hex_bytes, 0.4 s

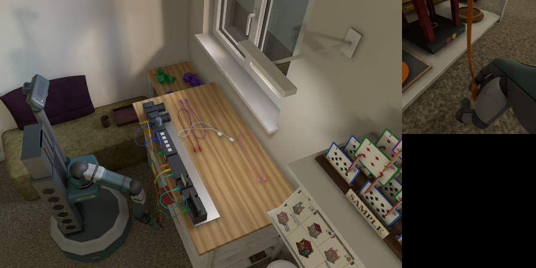R -224 2258 1071, 31 82 49, 59 24 -77, 10, tips 18 29 106, 17 65 108, 7 43 75. Base. Camera 2351, 3 75 66, 100 -4 0

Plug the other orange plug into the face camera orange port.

8027E680B7ED7FA7DCE63800800800800800800800800800800800800
